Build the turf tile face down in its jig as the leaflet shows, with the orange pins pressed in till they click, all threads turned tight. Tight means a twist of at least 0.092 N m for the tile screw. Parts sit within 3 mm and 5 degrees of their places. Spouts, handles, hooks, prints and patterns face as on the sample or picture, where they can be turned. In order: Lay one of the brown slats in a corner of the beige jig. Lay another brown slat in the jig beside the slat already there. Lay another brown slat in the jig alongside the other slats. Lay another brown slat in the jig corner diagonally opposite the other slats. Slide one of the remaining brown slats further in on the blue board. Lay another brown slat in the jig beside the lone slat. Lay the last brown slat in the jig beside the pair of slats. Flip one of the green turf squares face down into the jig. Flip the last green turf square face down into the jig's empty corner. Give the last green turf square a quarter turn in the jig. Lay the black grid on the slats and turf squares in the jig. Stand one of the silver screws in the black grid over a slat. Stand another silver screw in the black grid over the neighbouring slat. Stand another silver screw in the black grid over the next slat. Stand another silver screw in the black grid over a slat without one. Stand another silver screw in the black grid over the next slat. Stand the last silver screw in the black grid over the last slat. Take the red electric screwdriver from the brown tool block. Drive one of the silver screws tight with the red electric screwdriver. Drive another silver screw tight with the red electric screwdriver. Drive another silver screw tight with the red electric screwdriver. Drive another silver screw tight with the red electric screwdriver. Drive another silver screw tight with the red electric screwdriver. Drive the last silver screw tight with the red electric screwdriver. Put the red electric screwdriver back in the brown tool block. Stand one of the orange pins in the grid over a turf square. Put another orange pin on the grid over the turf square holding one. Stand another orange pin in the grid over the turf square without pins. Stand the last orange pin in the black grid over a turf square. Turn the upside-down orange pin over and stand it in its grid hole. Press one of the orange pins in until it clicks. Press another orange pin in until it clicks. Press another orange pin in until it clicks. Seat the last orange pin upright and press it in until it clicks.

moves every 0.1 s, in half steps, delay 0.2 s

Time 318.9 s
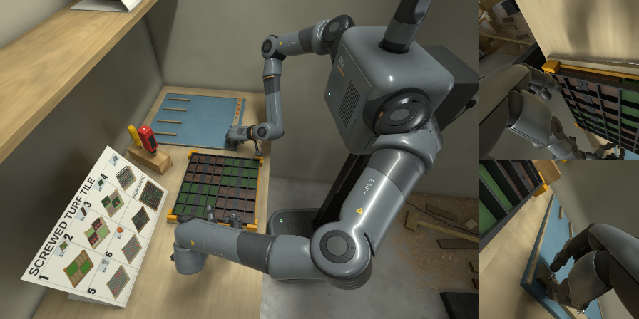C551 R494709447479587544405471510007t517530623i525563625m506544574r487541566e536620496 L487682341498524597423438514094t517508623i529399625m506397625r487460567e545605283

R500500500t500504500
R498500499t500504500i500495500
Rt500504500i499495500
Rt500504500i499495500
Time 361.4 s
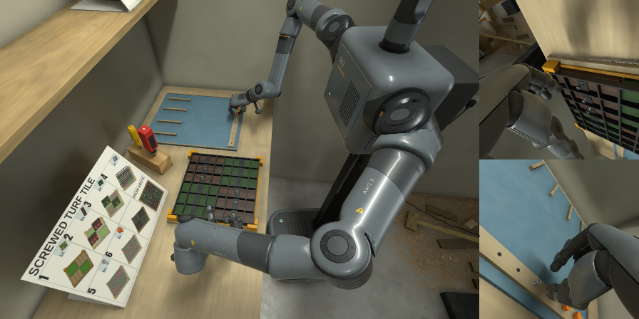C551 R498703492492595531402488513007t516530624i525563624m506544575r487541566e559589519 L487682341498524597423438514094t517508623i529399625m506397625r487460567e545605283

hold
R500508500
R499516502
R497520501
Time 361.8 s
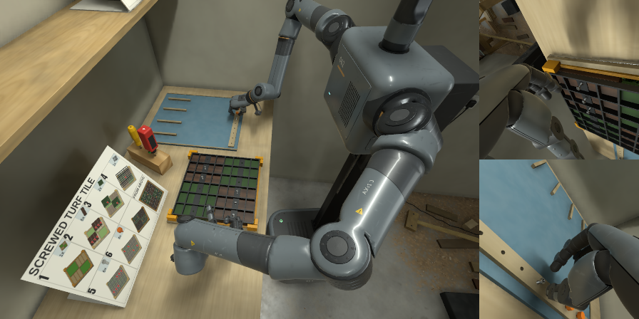C551 R498704492492595531402488513007t516530624i525563624m506544575r487541566e558590518 L487682341498524597423438514094t517508623i529399625m506397625r487460567e545605283

R500518500
R501516498
R500512500
hold
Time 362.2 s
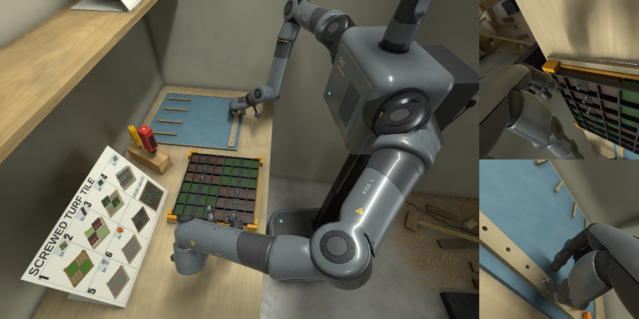C551 R497708492492595531402488513007t516530624i525563624m506544575r487541566e557593518 L487682341498524597423438514094t517508623i529399625m506397625r487460567e545605283

R500502500
hold
hold
Rt501503500i500499500
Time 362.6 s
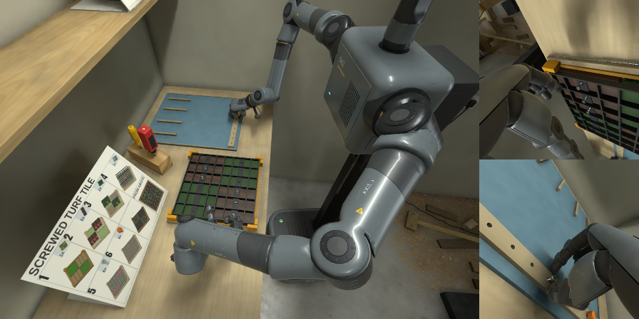C551 R497710492492595531402488513007t516530624i525563624m506544575r487541566e556594517 L487682341498524597423438514094t517508623i529399625m506397625r487460567e545605283

Rt501505500i500497500
Rt500505500
Rt500505500i500497500
Rt500499500i500497500
Rt500499500i500497501
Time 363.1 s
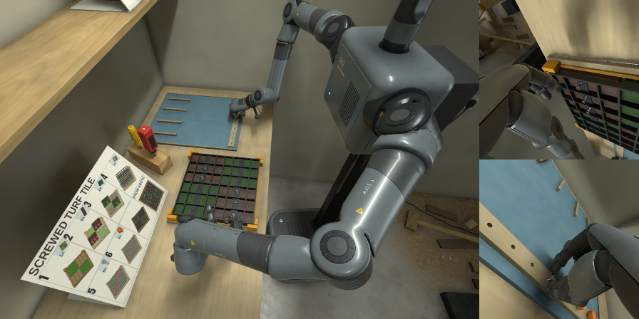C551 R497710492492595531402488513002t517533624i525560624m506544575r487541566e556594517 L487682341498524597423438514094t517508623i529399625m506397625r487460567e545605283

Ri500496501
Ri500495500
Ri499493500
Rt500504499i499496498
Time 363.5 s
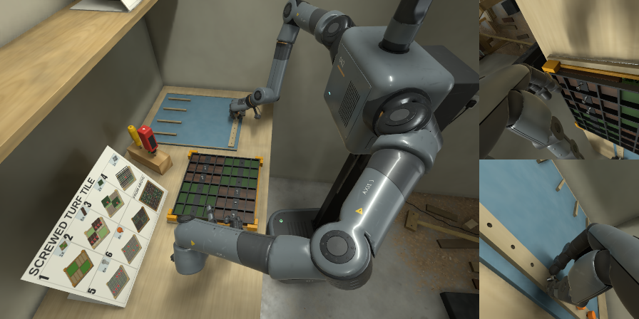C551 R497710492492595531402488513001t517533624i524557626m506544575r487541566e556594517 L487682341498524597423438514094t517508623i529399625m506397625r487460567e545605283

Rm500500498r500500498
R503500499m500500497
Rr500500497
hold
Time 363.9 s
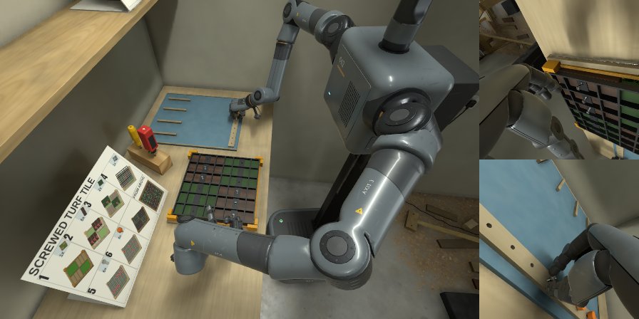C551 R497710492492595531402488513001t517533624i524557625m506544574r487541566e556594517 L487682341498524597423438514094t517508623i529399625m506397625r487460567e545605283

Rm500500499
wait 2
R502490501
R501480498
R498464496
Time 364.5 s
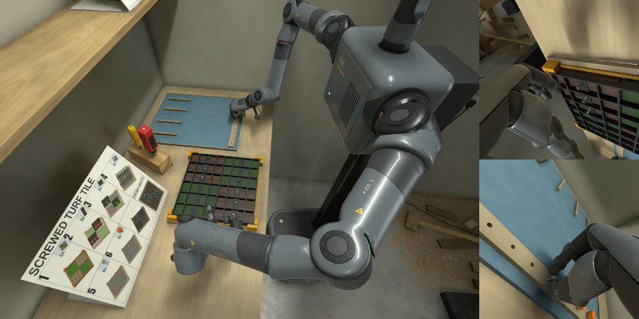C551 R497710492492595531402488513000t517534624i524557625m506544571r487541563e556594517 L487682341498524597423438514094t517508623i529399625m506397625r487460567e545605283

R494452487
R483448458
R470454427e468498488
R461470408
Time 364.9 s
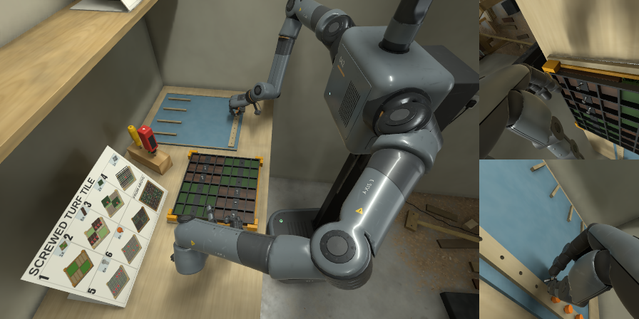C551 R497703490492595531402488513000t516534623i524555625m506544571r487541563e559590519 L487682341498524597423438514094t517508623i529399625m506397625r487460567e545605283

R458486402
R459496403
R461498404
R460498401e434540450
